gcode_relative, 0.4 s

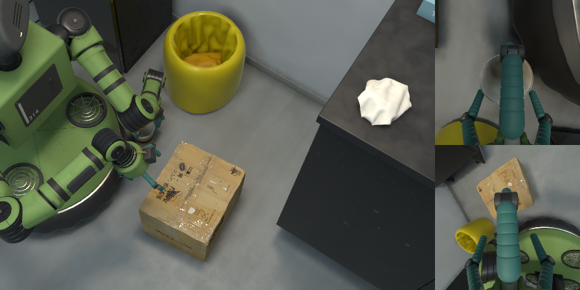R 490 6 506, 28 28 -92, 20 -95 -23, 102. L 234 270 102, -2 -36 -93, -69 -67 28, 102. Camera 925 -465 1954, -21 40 -89, 84 55 5

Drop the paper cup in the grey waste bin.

T2 G91 G1 X-0.3 Y-4.5 Z-12.3
